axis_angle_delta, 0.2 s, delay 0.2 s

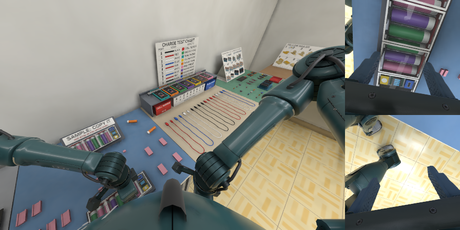R 231 -89 87, 1 1 -100, 98 -22 0, 86. L 256 164 44, 1 0 -100, 77 64 0, 77. Base. Head 0 41. Camera 113 0 563, 75 0 -66, 0 -100 0

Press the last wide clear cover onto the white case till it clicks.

right position: 0.0 0.0 0.0
left rotation: 0.58 -0.81 -0.10 0.1; gripper: 9.2
base: 0.0 0.0 0.0
head: -0.1 -0.1
